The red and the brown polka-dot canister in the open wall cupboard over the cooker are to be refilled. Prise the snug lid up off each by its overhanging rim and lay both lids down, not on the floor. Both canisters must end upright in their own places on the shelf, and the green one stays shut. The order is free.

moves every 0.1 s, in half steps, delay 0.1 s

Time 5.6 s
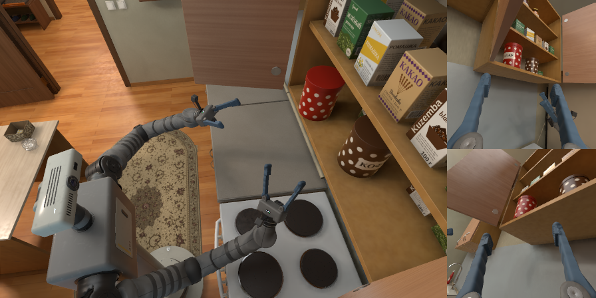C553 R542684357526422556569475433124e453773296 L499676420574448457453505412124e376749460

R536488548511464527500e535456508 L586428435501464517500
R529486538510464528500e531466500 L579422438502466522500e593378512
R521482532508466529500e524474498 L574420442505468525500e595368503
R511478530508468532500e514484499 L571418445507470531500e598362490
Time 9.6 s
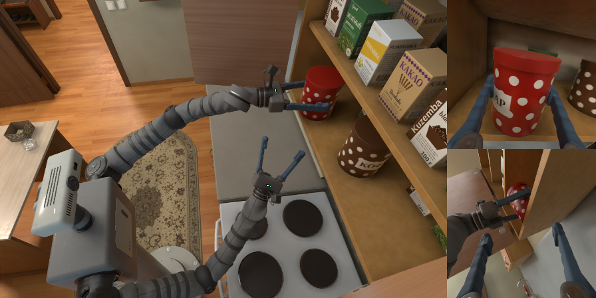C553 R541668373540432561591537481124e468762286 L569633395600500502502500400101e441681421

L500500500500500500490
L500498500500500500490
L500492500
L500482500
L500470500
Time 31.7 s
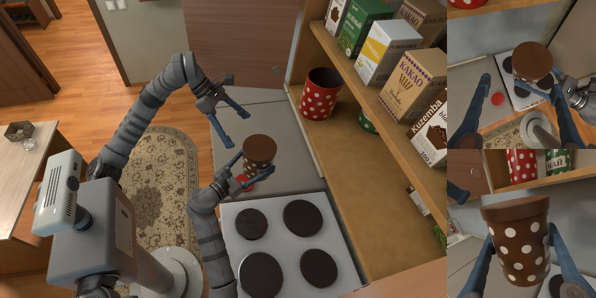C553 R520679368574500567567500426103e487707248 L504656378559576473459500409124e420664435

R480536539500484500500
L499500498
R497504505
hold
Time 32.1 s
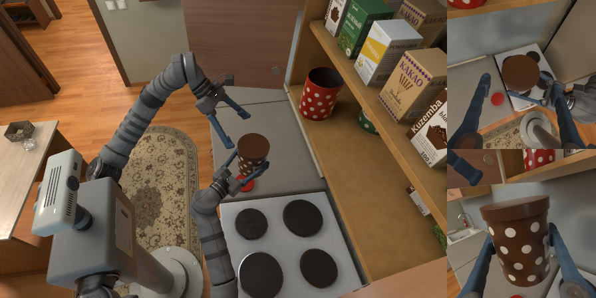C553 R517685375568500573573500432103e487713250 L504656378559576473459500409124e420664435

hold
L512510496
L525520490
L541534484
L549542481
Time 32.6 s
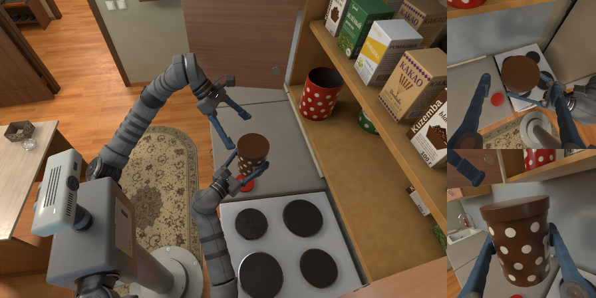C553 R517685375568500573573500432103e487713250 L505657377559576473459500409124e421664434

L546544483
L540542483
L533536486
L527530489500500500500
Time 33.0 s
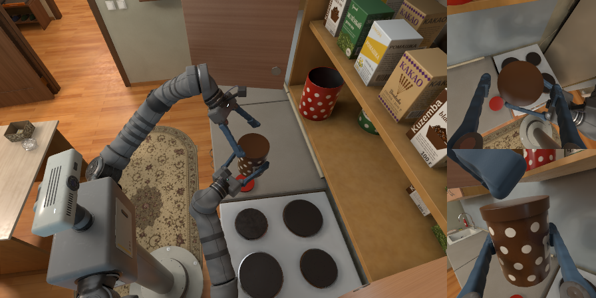C553 R517685375568500573573500432103e487713250 L513665374558577473459500409124e426669432

L519524492e507508497
L512520493
hold
L502506499
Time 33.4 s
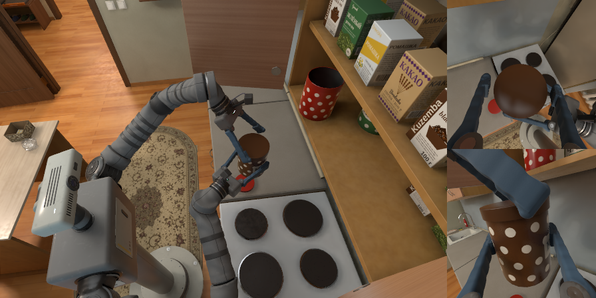C553 R517685375568500573573500432103e487713250 L517669373558577473459500409124e428671432

hold
L500500500500500500460
L500500500500500500460
L500500500500500500460
hold
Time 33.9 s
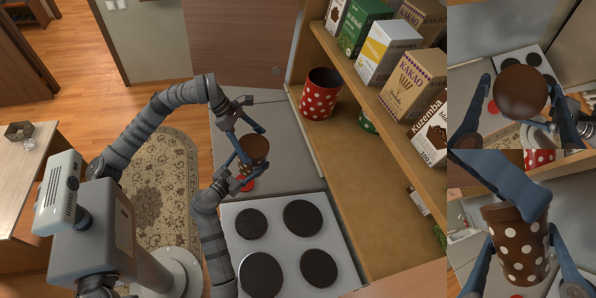C553 R517685375568500573573500432103e487713250 L517670372558577473459500409124e428671432

hold
L500498500500500500460
L500498500500500500490
L500498500500500500490
L500500500500500500490
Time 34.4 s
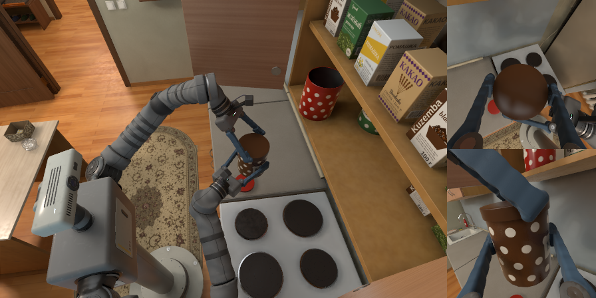C553 R517685375568500573573500432103e487713250 L517670372558577473459500409109e428671432

L500498500503500497500
L500496500506500498500
L501494502509500495500
L501494502510500497500
L500492500507500497500
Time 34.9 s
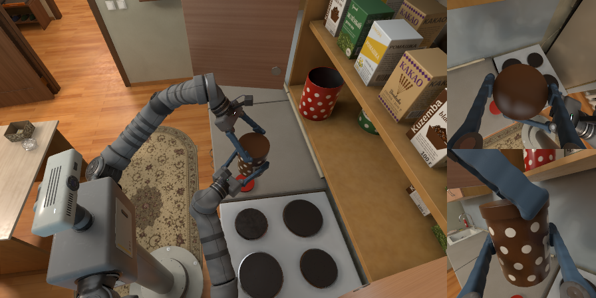C553 R517685375568500573573500432103e487713250 L517669373560576475459503409109e428670431

L500488500
L500482500500500500500
L498474501497500503500
L499466498494500502500
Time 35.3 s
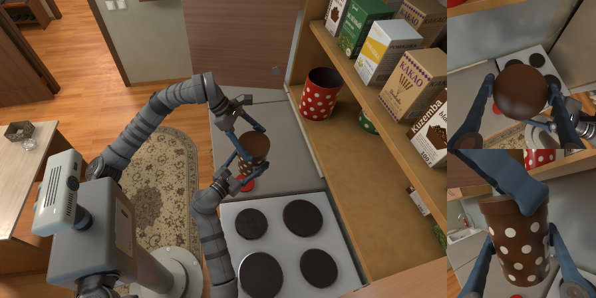C553 R517685375568500573573500432103e487713250 L517667373560577477459505409109e428669430

L500462500493500503500
L500466500494500502500
L500472500496500501500
L499482498497500500500
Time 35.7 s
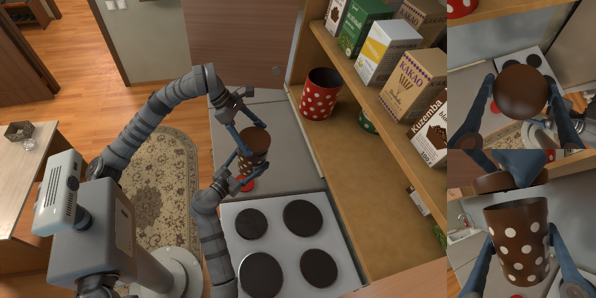C553 R517685375568500573573500432103e487713250 L517661372558577474458501409109e429666427

hold
hold
hold
L488492520500494500500
L474484541500488500500
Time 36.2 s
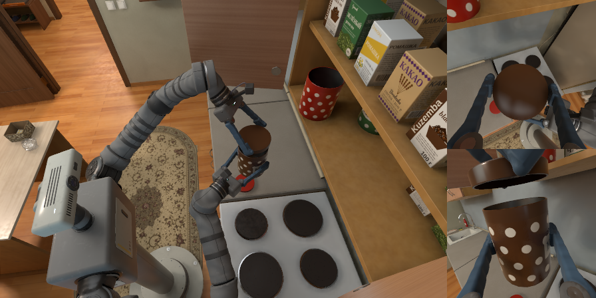C553 R517685375568500573573500432103e487713250 L517659372559576473458500409109e428665426

L457480574500480500500
L445484594498476501500
R502498499 L439504609500470503500e429502568
R502494496500502500500 L442530612500468503500e424516575
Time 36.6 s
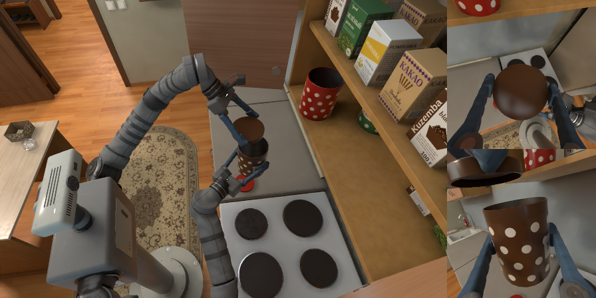C553 R517685375568500573573500432103e487713250 L511657383561576479468500405109e422664433

R509480485500508500500 L451564604501470502500
R516464472500516500500 L464590592501474502500
R523442455500524500500 L477612573500478503500
R530426445500532500500 L485622558500480503500
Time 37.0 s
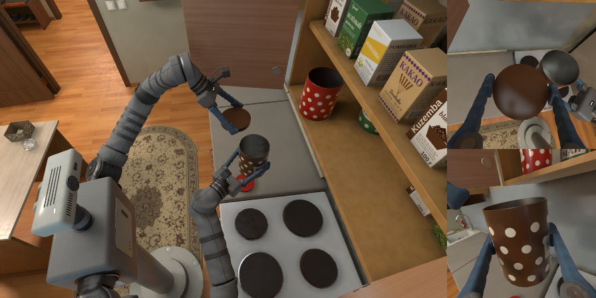C553 R518683373571500571571500429103e487711249 L502665401564576490485500401109e410669446

R532414438500536500500 L492630548500482503500
R535408438501536502500 L497632544501486502500
R535404438500536500500 L500632541501486502500
R534400441500536500500 L503632542500486500500e467566535
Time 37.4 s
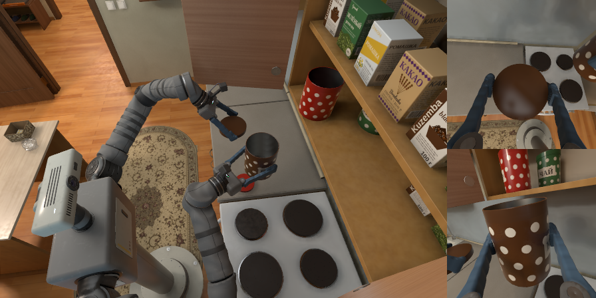C553 R523669363583500556556500417103e487702251 L500687410564577498496500400109e404682456

R532398448500536500500 L503632542500486500500e466562531
R530394455500534500500 L503632544500488500500
R531390462500534500500 L504630546500488500500
R533390465500532500500 L505630547498486501500
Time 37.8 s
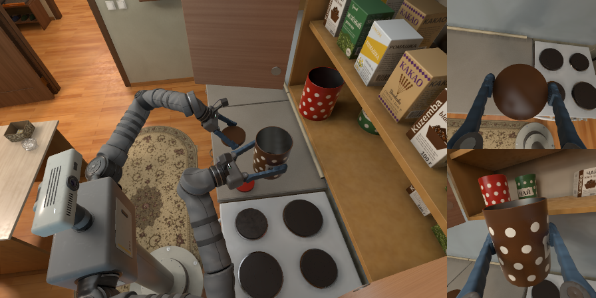C553 R529652354593500538538500407103e485690256 L501710417564577503505500400109e398693461

R539398468502528499500 L506630549500486500500
R547410469502524499500 L508628551500486500500
R558428473502518499500 L510628551500488500500
R566446477500512500500 L512628552500486500500
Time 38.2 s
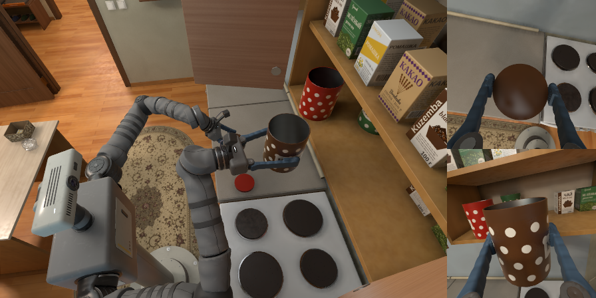C553 R536634348598500521521500402103e482678264 L502732426563577508513500401109e393704464

R579462480499508498500 L510628554500486500500
R593476478500506497500 L510624554502486499500e483540504
R600490480500504497500 L510620551502488499500e487536503
R603502484500504497500 L511616548500490497500
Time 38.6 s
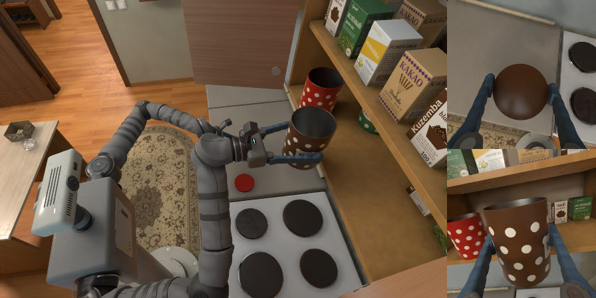C553 R549626344599501514514500401103e480673267 L504755435562577513521500402109e390712465

R596510489 L508608545499490498500
R592514492 L507602541500490500500
R584514496 L506594536500490500500
R578512498 L507588531500492500500
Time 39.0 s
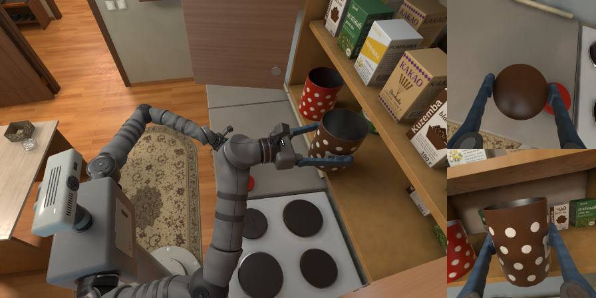C553 R566627342599500512512500401103e480674269 L506774443562577517527500404109e389718465

R570510500 L506578526502494499500
R562510504 L505572522502496499500
R555512504500498500500 L504564517500496500500
R547516503 L501558514500496500500
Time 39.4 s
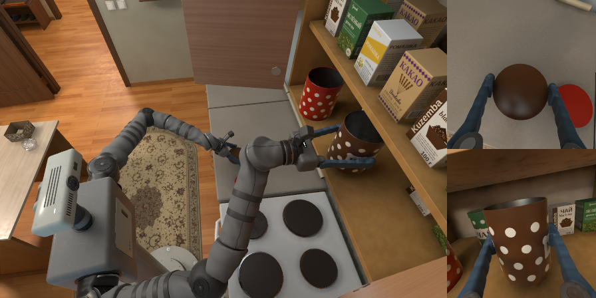C553 R579628341599500512512500401103e479674273 L507788448561577520531500405109e391724465

R535520505 L502548512
R525524503 L501542507
R514524501 L501532504
R507520502 L498526501
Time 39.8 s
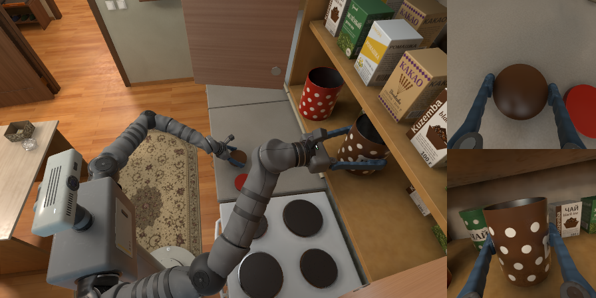C553 R586632342599500512512500401103e479675276 L507797450561577521532500405109e392727464

R503512500 L500516500
R500506500500498500521 L500508500500498500515
hold
hold
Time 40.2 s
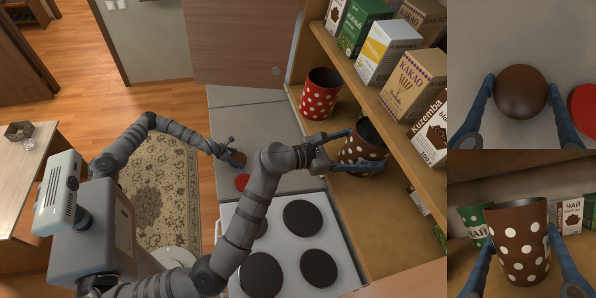C553 R587634342599500513513500401103e480677275 L507800450561577521532500405109e392728463

hold
hold
hold
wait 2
R489500499 L498490501
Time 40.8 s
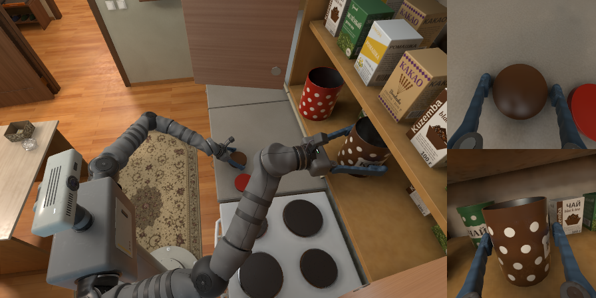C553 R587634342599500513513500401124e480677275 L507801450560577521533500406124e392728463

R472500497 L496476501
R449500495 L493452498
R430500493 L489434496
R409500489 L487412493
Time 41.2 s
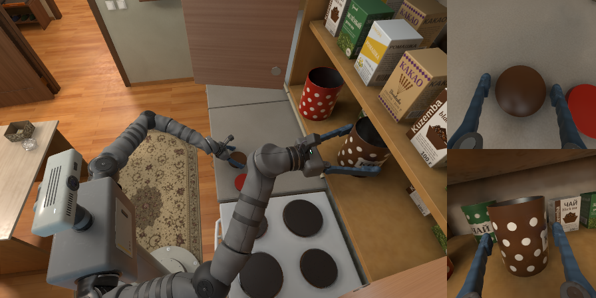C553 R581634341599500514514500401124e481678272 L506796450560577522533500406124e391727464

R387500488e507508445 L481396492e476454512
R376500490500498500500 L478384492
R376500493 L477384493
R398500495 L481402495
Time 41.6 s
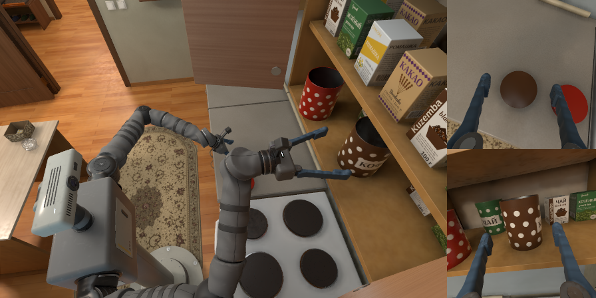C553 R562634340599499514514500401124e482680263 L503778449561576522533500406124e387720466

R425500497 L486426496
R458500498 L492458496
hold
hold
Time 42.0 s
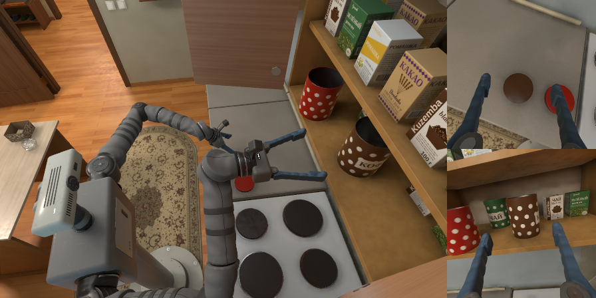C553 R550634339599499515515500401124e483680259 L501766448560577521533500406124e385716467

hold
hold
hold
R500500500
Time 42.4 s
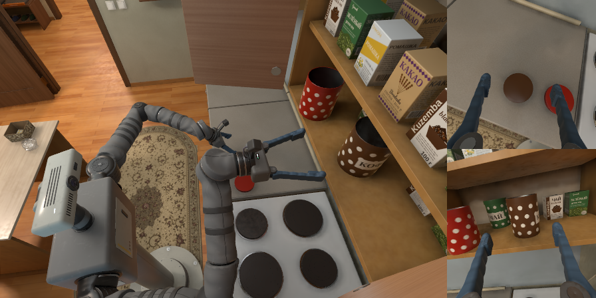C553 R549634339599500514514500401124e483680260 L501766448560577521533500406124e385715467

hold
hold
hold
hold
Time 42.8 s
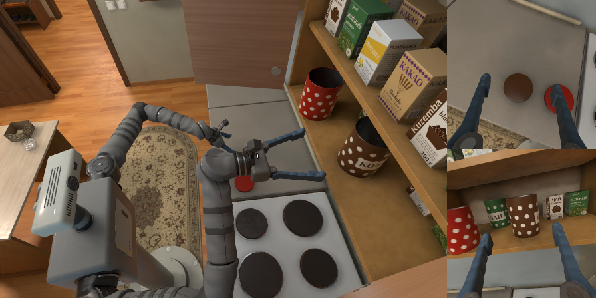C553 R549634339599500514514500401124e483680260 L501766448560577521533500406124e385715467

done
